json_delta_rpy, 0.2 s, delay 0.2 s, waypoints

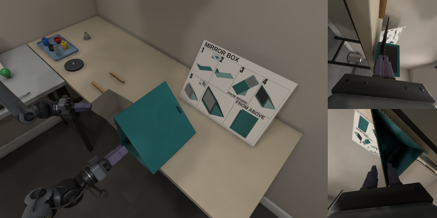R 294 -45 109, 98 21 0, -15 68 -72, 30. L 275 297 30, 88 -47 0, 0 0 100, 2. Base. Camera 217 -435 776, 36 54 -76, 83 -55 0

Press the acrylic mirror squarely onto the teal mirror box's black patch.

{"right": {"position": {"x": -0.2, "y": -1.1, "z": 0.1}, "rotation": {"roll": -0.1, "pitch": 0.2, "yaw": 0.3}}, "left": {"position": {"x": -1.1, "y": -1.7, "z": 4.0}, "rotation": {"roll": -0.1, "pitch": -0.2, "yaw": -0.1}, "grip": 0.00}, "base": {"forward": 0.1, "left": 0.5, "turn_left": 0.0}}
